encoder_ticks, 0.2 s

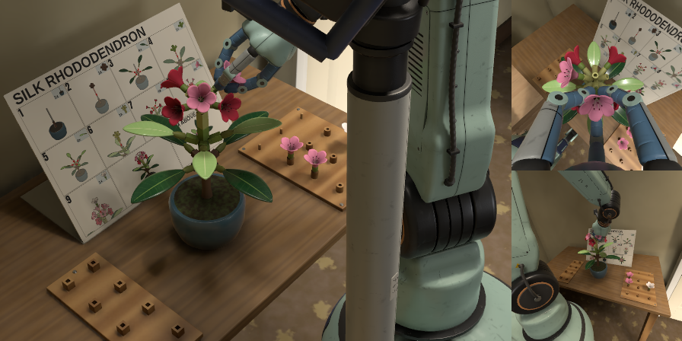R joints 31 -3 133 61 50 2, 394 -53 329, 51 43 -75, 33 -90 -30, 6, tips 0 -11 146, 9 5 147, -11 6 146. Torso joints 309. Base. Camera -293 659 1016, 49 -56 -66, -75 -66 0
2405,2015,3556,2744,2612,2066,6,0,-11,146,9,5,147,-11,6,146,309,0,0,2048

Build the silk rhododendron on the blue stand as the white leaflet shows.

2405,2015,3556,2744,2612,2066,0,0,-1,140,-7,-4,137,5,-1,137,309,0,0,2048
